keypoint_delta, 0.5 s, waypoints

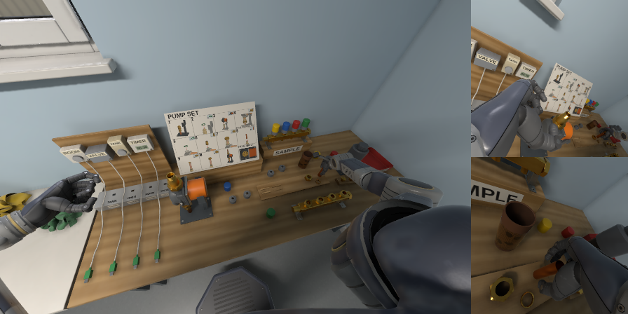R 499 725 533, 0 100 0, 47 0 88, 41, tips 16 20 124, 24 76 125, 6 75 125, -10 40 65, -21 39 59. L -375 388 219, 90 30 31, 33 0 -94, 30, tips 16 -16 107, 16 -78 107, 6 -44 74, -10 -40 66, -22 -39 59. Base. Head -14 49. Camera 789, 0 75 66, 100 0 0

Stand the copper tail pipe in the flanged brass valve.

R501509500501500505497500497t499502501i500495500m500495501r499500500l501500500 L500500500502500495499500504t500500500i500500500m500500500r500500500l500500500 B500500500
